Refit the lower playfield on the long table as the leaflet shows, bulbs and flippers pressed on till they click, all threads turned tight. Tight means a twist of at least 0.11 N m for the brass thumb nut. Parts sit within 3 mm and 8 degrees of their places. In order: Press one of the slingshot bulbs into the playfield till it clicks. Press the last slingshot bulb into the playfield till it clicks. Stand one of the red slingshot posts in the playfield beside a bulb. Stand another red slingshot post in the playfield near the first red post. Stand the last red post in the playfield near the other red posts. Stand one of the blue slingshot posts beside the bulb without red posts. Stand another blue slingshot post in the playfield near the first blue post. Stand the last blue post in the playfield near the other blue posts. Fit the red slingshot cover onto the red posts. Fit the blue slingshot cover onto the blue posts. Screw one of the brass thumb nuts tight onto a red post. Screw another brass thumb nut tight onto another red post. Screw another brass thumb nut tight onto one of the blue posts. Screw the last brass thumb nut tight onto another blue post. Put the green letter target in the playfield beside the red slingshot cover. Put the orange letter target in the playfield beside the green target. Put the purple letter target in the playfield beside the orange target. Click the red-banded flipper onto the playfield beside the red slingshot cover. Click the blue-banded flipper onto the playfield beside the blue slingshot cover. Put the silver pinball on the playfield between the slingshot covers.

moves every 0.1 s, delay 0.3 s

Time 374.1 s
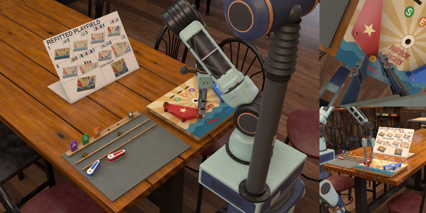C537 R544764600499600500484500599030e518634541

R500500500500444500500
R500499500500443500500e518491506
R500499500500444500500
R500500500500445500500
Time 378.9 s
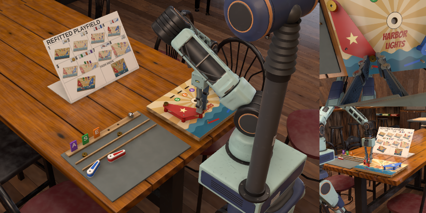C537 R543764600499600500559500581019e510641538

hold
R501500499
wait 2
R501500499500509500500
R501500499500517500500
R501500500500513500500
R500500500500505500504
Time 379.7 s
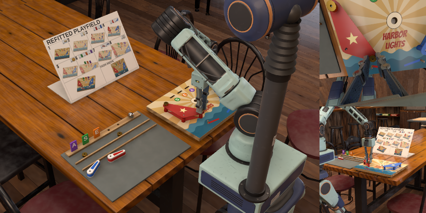C537 R543764600499600500560500580019e510641538

hold
hold
hold
hold
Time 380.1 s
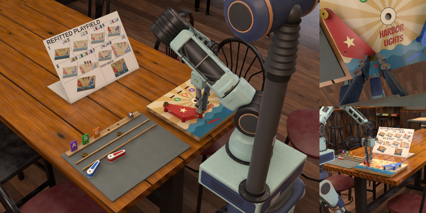C537 R544764599499600500572501570018e509642538

hold
hold
R500500501
hold
hold
R499500501500500500511
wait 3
R500497500
R500490500
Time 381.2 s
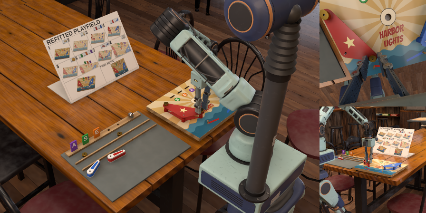C537 R543764600499600500572500570030e509642538

R493485496500494500500
R481485491500485500500
R467489485500474499503e496488472
R455493480500465499500e496488467
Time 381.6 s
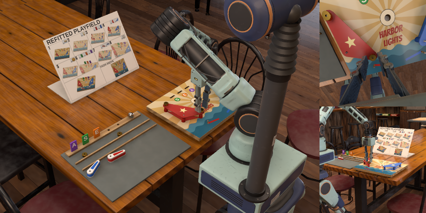C537 R543761600499600500571500571030e509641537

R449497477500460500500e498489468
R446499476500457501500
R446500475500457500500
R447500476500458500500
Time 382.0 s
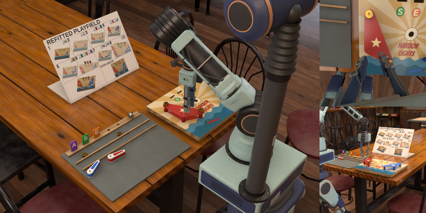C537 R527757592500600500534500594033e509635525

R446499476499458501500
R447500477499458501500
R447500477500458500500e496501485
R447500476500459500500e494504486
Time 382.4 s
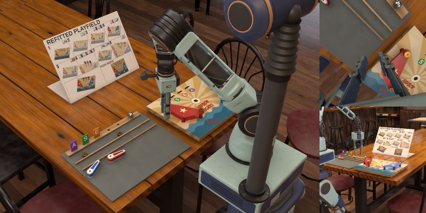C537 R503756581500600500469500595033e509632513

R446500475500458501500e495504490
R447500476500458501500
R447500476499458500500
R448500477499459500500
